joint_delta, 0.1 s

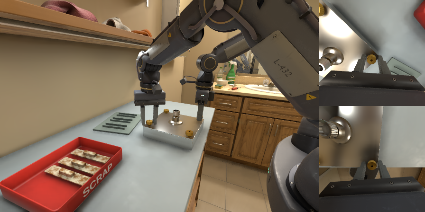R joints -35 45 -3 88 -17 59 20, 453 28 62, 1 0 -100, 40 -92 1, 34. L joints 5 42 12 75 -30 68 -17, 565 226 62, 0 0 -100, 55 84 0, 34. Torso joints 461. Base. Camera 185 593 301, 63 -71 -31, -74 -68 3

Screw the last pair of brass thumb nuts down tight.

R549500571502446510245500 L461497436499545488765500
